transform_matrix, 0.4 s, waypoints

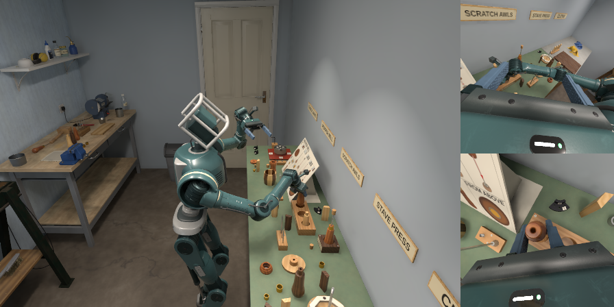R 594 132 126, 44 38 -81, 65 -76 0, 34. L 348 153 482, 53 -77 -35, -79 -60 12, 110. Base. Camera 254 -1254 1076, -5 89 -45, 100 4 -2
right matrix: 0.622 0.646 0.442 0.594 0.524 -0.763 0.378 0.132 0.582 -0.004 -0.814 0.126; gripper: 0.034
left matrix: 0.307 -0.791 0.530 0.348 -0.213 -0.600 -0.771 0.153 0.927 0.124 -0.353 0.482; gripper: 0.110
base: 0.000 0.000 0.000

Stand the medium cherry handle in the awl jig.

right matrix: 0.619 0.647 0.445 0.594 0.527 -0.763 0.376 0.133 0.583 0.002 -0.813 0.125; gripper: 0.000
